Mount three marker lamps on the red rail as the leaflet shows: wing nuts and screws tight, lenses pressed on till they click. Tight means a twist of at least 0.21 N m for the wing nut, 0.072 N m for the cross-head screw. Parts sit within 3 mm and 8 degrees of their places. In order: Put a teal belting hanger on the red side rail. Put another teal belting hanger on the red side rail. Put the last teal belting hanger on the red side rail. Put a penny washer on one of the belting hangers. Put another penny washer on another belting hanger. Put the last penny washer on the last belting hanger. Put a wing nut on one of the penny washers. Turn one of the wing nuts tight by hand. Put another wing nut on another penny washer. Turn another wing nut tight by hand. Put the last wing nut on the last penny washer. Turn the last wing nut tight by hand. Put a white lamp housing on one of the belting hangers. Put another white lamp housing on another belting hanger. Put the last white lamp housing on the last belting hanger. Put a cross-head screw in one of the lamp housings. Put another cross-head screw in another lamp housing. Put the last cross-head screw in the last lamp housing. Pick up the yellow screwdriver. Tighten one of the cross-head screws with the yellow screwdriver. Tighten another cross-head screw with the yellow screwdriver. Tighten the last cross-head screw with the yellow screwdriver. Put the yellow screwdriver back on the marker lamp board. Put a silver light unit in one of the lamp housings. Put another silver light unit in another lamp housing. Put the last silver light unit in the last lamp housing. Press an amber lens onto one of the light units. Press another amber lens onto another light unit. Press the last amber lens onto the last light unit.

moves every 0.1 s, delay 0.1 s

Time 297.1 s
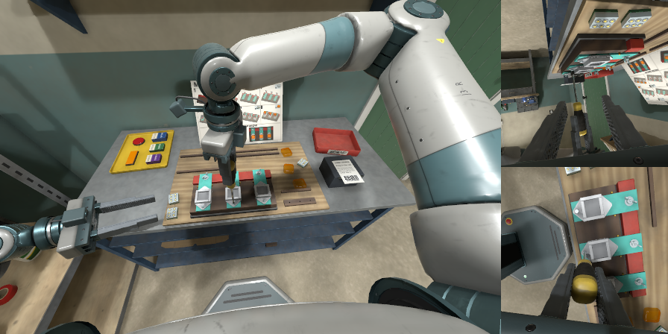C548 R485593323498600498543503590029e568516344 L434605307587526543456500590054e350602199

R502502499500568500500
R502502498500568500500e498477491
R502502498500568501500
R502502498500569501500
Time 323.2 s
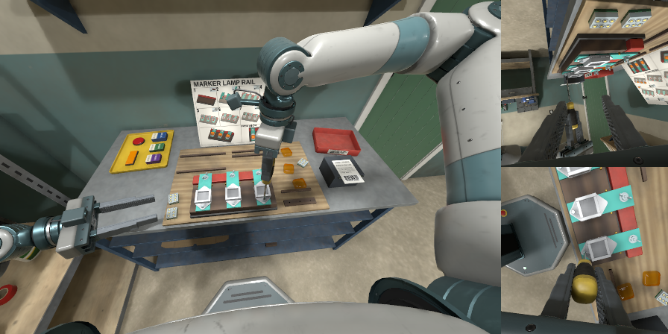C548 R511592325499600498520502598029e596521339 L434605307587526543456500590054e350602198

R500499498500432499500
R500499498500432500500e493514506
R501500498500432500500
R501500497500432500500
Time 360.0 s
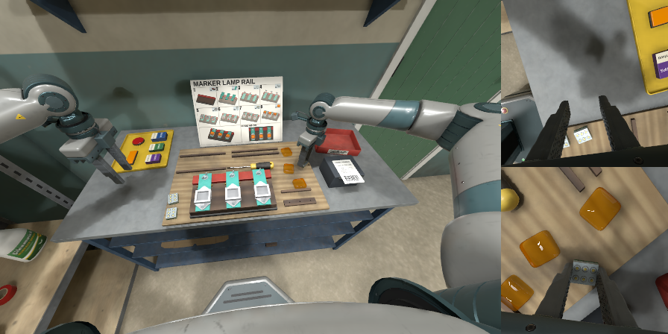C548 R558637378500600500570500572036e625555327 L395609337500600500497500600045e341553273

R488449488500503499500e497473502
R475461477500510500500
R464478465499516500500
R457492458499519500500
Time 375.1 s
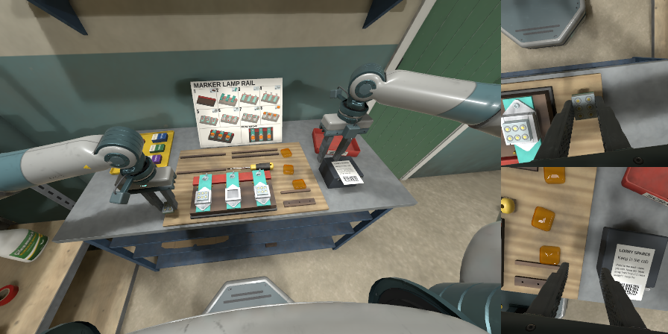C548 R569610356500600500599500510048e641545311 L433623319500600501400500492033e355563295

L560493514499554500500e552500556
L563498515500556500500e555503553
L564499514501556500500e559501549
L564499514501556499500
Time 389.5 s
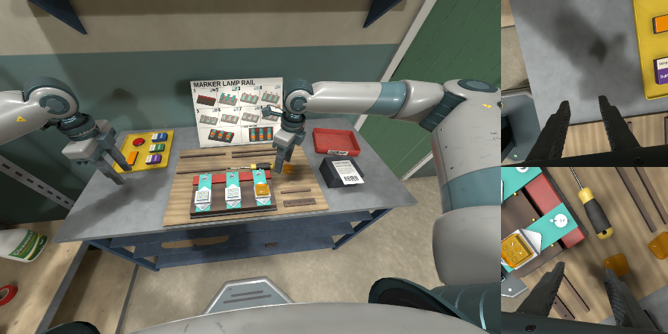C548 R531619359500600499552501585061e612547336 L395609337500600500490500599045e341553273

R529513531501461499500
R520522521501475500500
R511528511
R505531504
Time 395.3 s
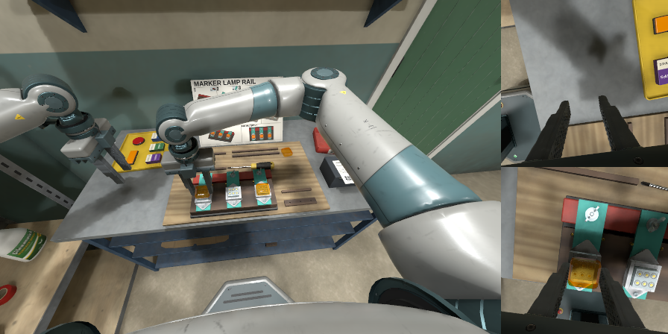C548 R458621328501600500599499511046e540547348 L396609337500600500490500599045e342553273

hold
hold
hold
R502500499
R502501499
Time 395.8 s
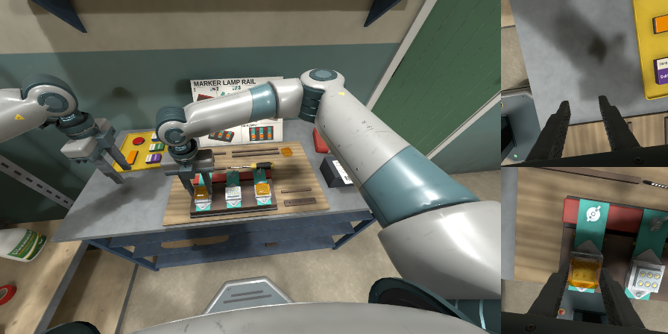C548 R458622329500600500599500511046e540547348 L396609337500600500490500599045e341553273

R502502499
R501504499
R501505499
R501505499
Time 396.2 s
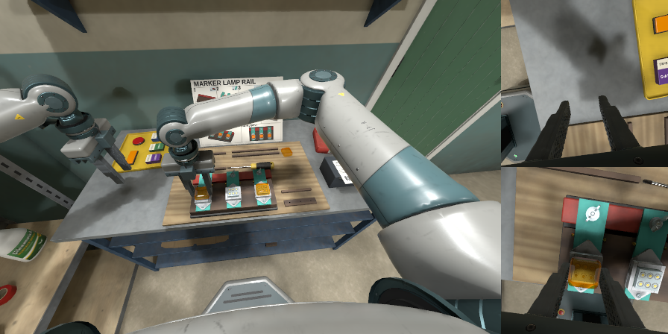C548 R458623329501600500599499511046e540548349 L395609337500600500490500599045e341553273

R501504499
R501504499
R501505499
R501506499
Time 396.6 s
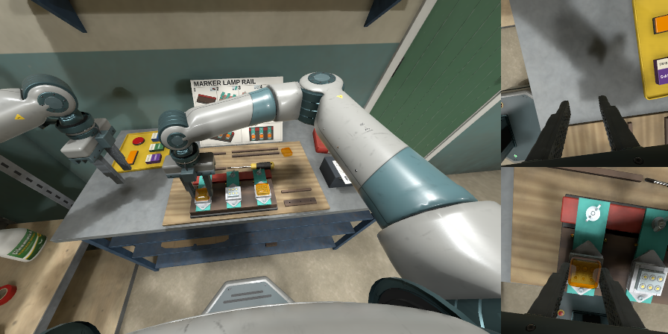C548 R458624329500600500599500511046e540549349 L395609337500600500490500599045e341553273

R501508499
R501510499
R501508499
R501505499
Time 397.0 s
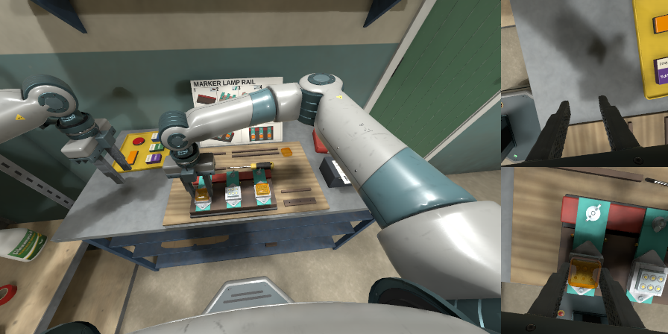C548 R458625329500600500599500511046e540549349 L395609338500600500490500599045e341553273

R501502499
R501500499
R501498499
hold
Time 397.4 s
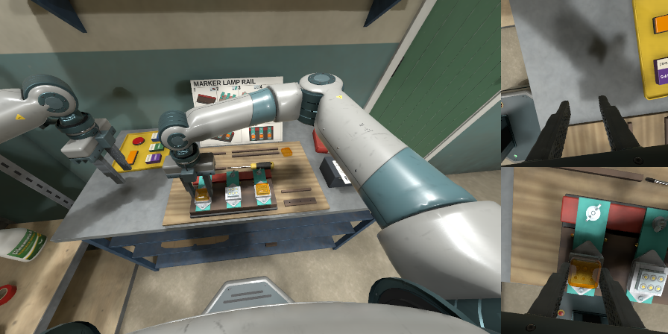C548 R458625329500600500599500511046e540549349 L395609337500600500490500599045e341553273

R501497499 L501498499
hold
hold
R501499499
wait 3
R501499499500500500512
hold
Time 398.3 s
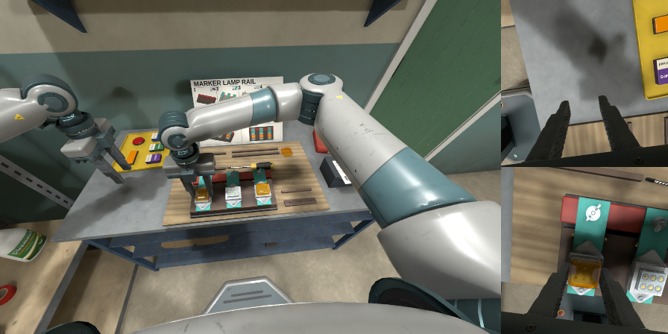C548 R458625328500600500599500511046e540549349 L395609337500600500490500599045e341553273

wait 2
R501497499
R501483499500502500500
R504470502500505500500
R524472518501512500500
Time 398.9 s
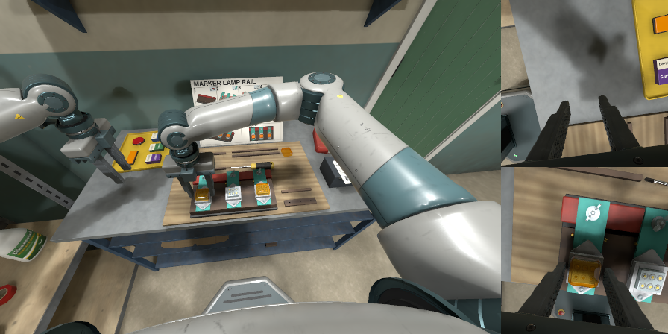C548 R458621328500600500600500509058e541546348 L395609337500600500490500599045e341553273

R545483534500519500500
R557494543500523501500
R557498544500524501500
R554499541500524500500e554498498
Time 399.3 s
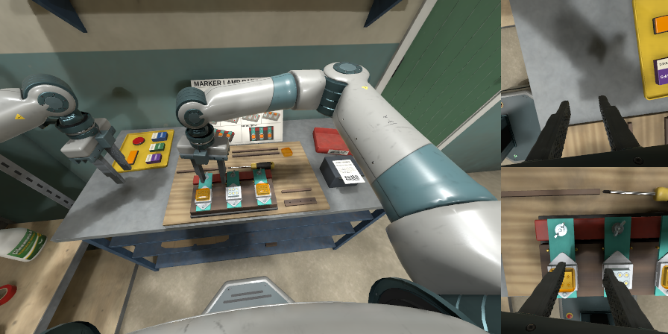C548 R473616341500600500599500486058e561544350 L396609337500600500490500599045e341553273

R552499540500524499500
R551499540500525499500
R552498540500525500503
R553499540500524500500
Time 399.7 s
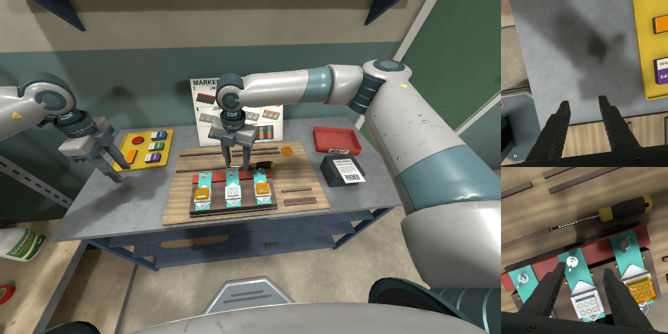C548 R492614356500600500590500456060e579543348 L395608337500600500490500599045e341552273

R553499540501524500500
R552499540501524499500e536499490
R552499540500524499500e532499490
R552499540500524500500e529499490
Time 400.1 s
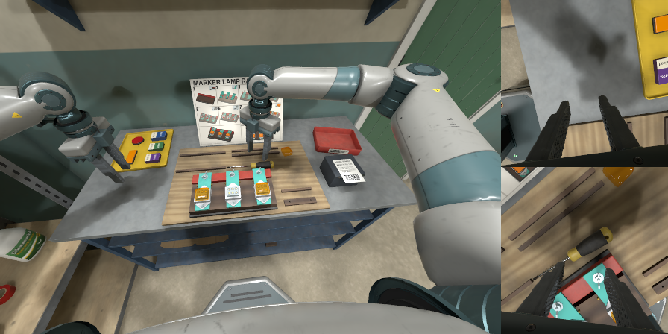C548 R511615371500600500572500431061e593543344 L395608337500600500490500599045e341552273

R553500540500524500500
R553499540501524500500
R551500539501524500500
R545507534501521499500
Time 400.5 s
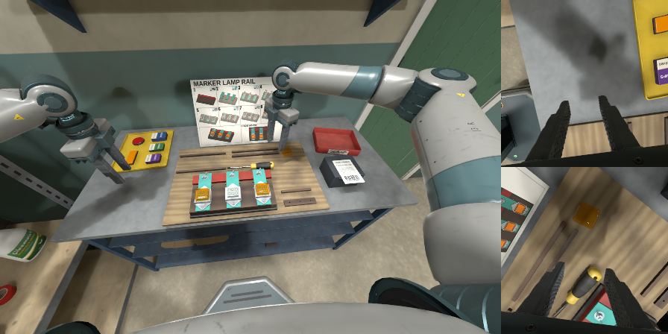C548 R530615386500600499547500412061e603545340 L395609337500600500490500599045e341553273

R536516527501518499500
R523526517
R512532509501505500500
R505533503e499515501
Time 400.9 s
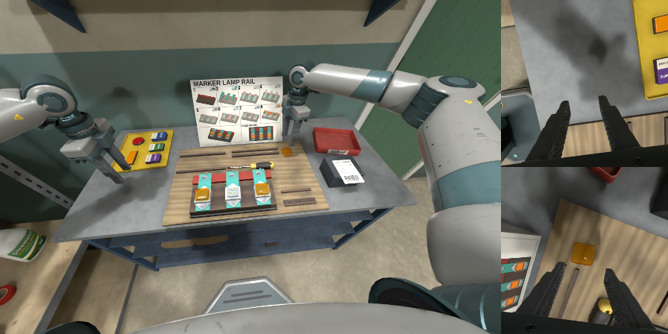C548 R541621395500600499530499404061e606548339 L395609337500600500490500599045e341553273

R502531500
R501520499
R500510499
hold
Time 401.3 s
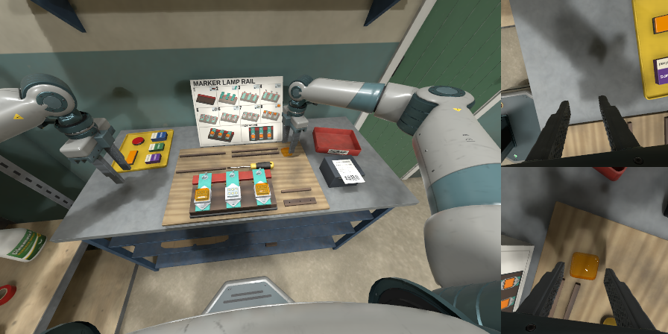C548 R542632396500600500528500404061e606553339 L395608337500600500490500599045e341553273

hold
hold
R501503499500501500500
R501509499500502500500
R501514499500502500500
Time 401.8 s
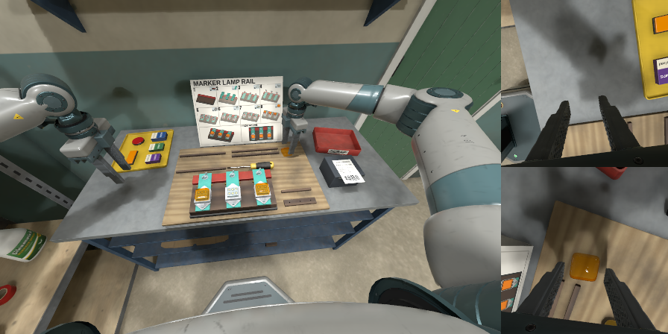C548 R542633396500600500528500404061e605554339 L395608337500600500490500599045e341553273

R501516499
R501512499
hold
hold
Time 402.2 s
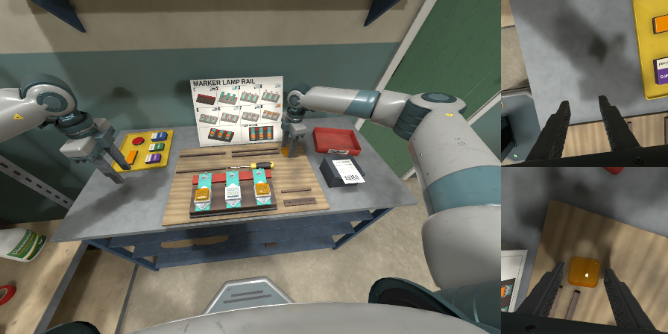C548 R542639396500600500526500404061e605557339 L395608337500600500490500599045e341553273

R500499499
R500499499500500500460
R500499499500500500460
R501499499500500500460
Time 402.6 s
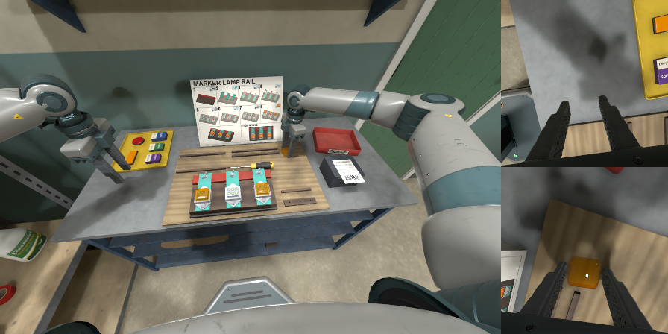C548 R542639396500600500526500404046e605557339 L395608337500600500490500599045e341553273

R501499499500500500490
R501499499500500500490
R500499499500500500490
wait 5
R501483499
R501466499
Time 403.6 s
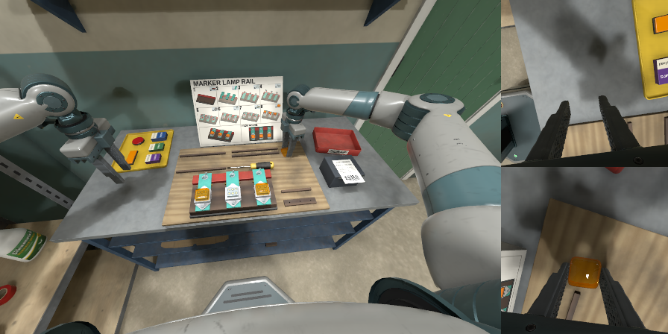C548 R542638396500600500526500404046e605556339 L395608337500600500490500599045e341553273

R498449497e501474500 Le501501503
R494445491500498500500e498472501
R482456478500488500500e497477501
R470473465500477500500e493486503
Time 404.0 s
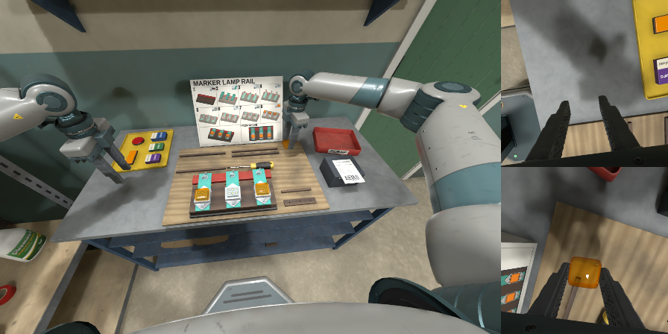C548 R541621394500600501528501404046e606546339 L395608337500600500490500599045e341553273

R462488456499471500500
R459495452499470500500
R457498452499470500500
R457499451499470500500
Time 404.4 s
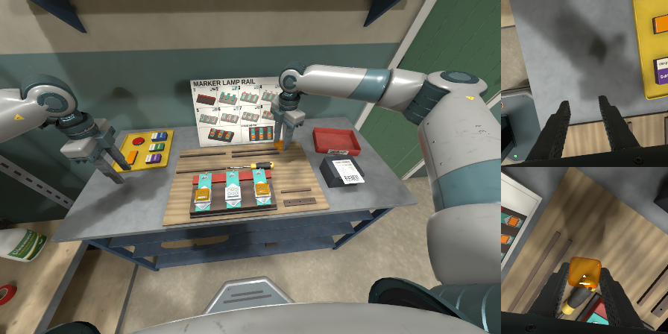C548 R527617379500600501560500420046e602545340 L395609337500600500490500599045e341553273

R458500451499470500500
R458500451499471500500e471499511
R458500451499471500500e469498511
R458500452499471500500e466498511
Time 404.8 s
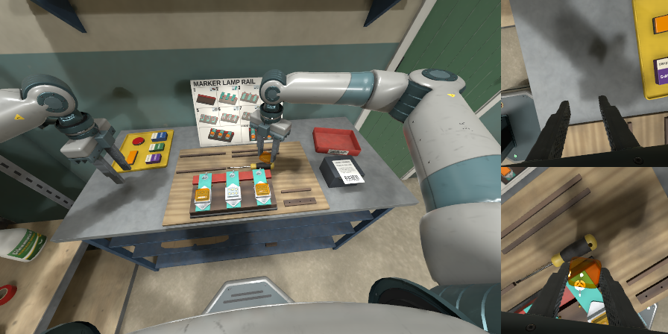C548 R513617363501600501583500444046e595545343 L395609337500600500490500599045e341553273

R458500452499470501500
R458499452500470501500
R458499452500470501500
R461501454500472500500
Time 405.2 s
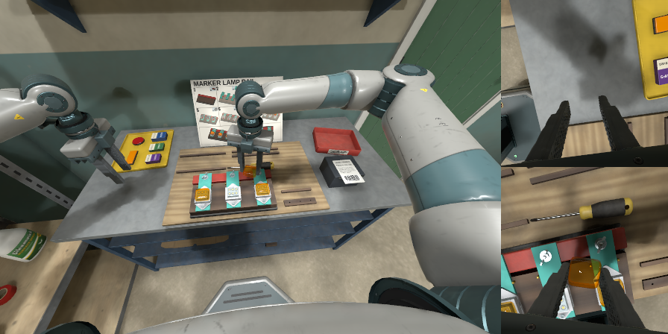C548 R495617344500600501599500484046e578544348 L395609337500600500490500599045e341553273

R469508463499478500500
R480515475499486500500
R491513487
R498506495500498501500
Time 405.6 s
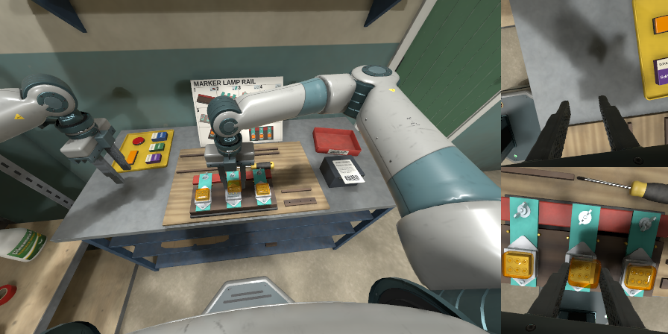C548 R485620332501600500600499509046e567547350 L395609337500600500490500599045e341553273

hold
R501499499
hold
hold
